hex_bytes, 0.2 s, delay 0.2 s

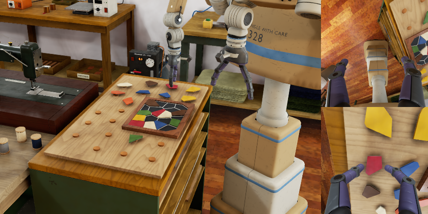R 73 801 1853, 0 100 0, -23 0 -97, 50, tips 0 -33 146, 0 33 147. L 240 548 1219, 0 100 0, -71 0 71, 126, tips 0 75 146, 0 -74 147. Base. Camera 853, 1 45 89, 100 -1 0

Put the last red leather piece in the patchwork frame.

8017F78A28008008009B0800800800800800800800800800800800800000800800800800800800800800800
